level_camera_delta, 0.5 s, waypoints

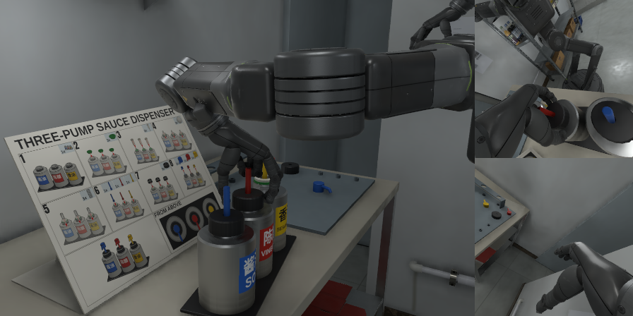R 623 50 1443, 0 100 0, -83 0 56, 96, tips 15 -12 123, 21 106 124, 4 106 125, -13 107 122, -28 104 102. L 19 274 726, 0 100 -1, -98 0 -21, 62, tips 15 -9 124, 24 -85 126, 7 -86 125, -10 -41 66, -21 -39 60. Base. Camera 421, 0 27 96, 100 0 0

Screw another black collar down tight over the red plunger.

R500500500t500500500 L499500501500477500498t500500500i500501500m500501500r500501500l500501500 B500500500
